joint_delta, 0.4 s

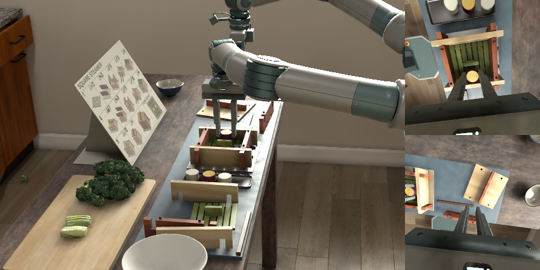R joints 115 42 -108 91 -72 89 46, 646 -286 164, 0 0 -100, 0 -100 0, 20. L joints 102 7 -103 77 104 -82 -22, 655 -35 75, 0 0 -100, 100 1 0, 36. Torso joints 624. Base. Camera 303 1793 976, 20 -88 -44, -98 -20 -5

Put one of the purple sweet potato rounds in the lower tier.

L488500496503489509503498 B500500500
